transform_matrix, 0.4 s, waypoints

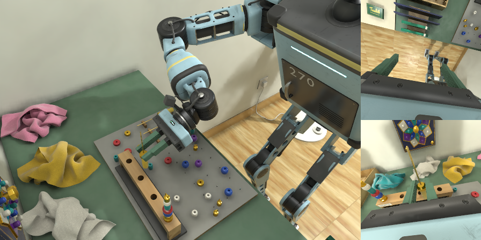R 643 -116 156, 94 -1 -35, 0 -100 1, 22. L 356 324 353, 0 0 -100, 0 -100 0, 110. Base. Camera 821 311 743, -40 -57 -72, -82 57 0
right matrix: 0.349 -0.004 0.937 0.643 0.012 -1.000 -0.009 -0.116 0.937 0.014 -0.349 0.156; gripper: 0.022
left matrix: 1.000 -0.001 0.000 0.356 -0.001 -1.000 0.000 0.324 0.000 0.000 -1.000 0.353; gripper: 0.110
base: 0.000 0.000 0.000

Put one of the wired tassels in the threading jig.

right matrix: 0.345 -0.004 0.939 0.667 0.005 -1.000 -0.006 -0.036 0.939 0.007 -0.345 0.152; gripper: 0.012
left matrix: 1.000 -0.001 -0.001 0.356 -0.001 -1.000 -0.001 0.325 -0.001 0.001 -1.000 0.352
